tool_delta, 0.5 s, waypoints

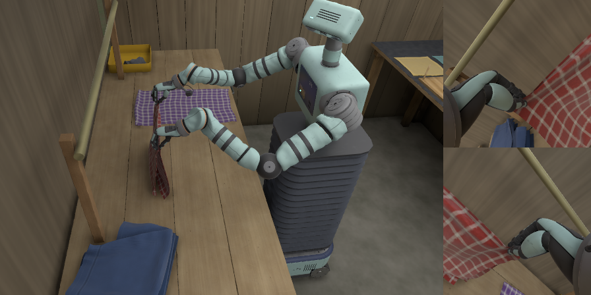R -250 838 1250, -40 92 -6, -91 -40 -13, 0, tips 12 31 105, 18 39 104, 3 39 105. L -206 841 966, -39 92 -5, 91 39 14, 0, tips 13 -31 105, 18 -43 106, 4 -42 105. Base. Camera 1893, 2 66 75, 100 -4 0

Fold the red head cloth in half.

R499451508492500500500t507540476i495476484m502487491 L500549509507500500500t506461476i495527484m500513492
